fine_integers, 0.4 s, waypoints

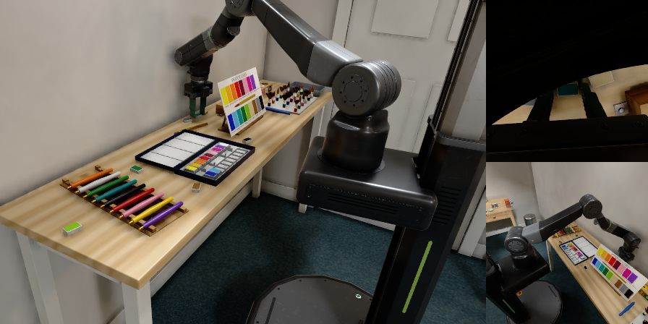R 655 -389 21, 5 -2 -100, -39 -92 0, 41. Base. Camera 98 857 497, 24 -86 -45, -95 -31 7
65485,-38901,2137,30720,-6156,769,4059,0,0,0

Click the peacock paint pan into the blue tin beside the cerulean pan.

65468,-38982,2114,30721,-6152,769,60,-4,-2,0
